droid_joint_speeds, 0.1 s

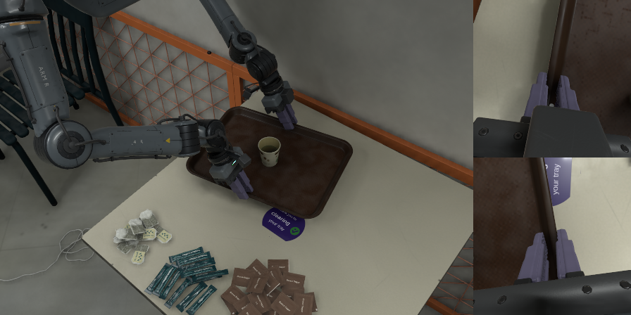R joints 31 19 -95 86 -8 -58 -94, 349 18 817, 41 14 -90, 31 -95 -1, 16. L joints -39 9 -6 106 11 -43 20, 257 293 816, 42 13 -90, 32 -95 1, 16. Torso joints 611. Base. Camera 985 -500 1879, -52 41 -75, 68 73 -7

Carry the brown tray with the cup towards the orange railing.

[-0.03, -0.15, 0.17, -0.22, -0.10, 0.04, 0.07, 1.00, 0.22, 0.07, 0.21, -0.13, -0.49, -0.08, 0.20, 1.00, 0.000, 0.000, 0.000, 0.00]
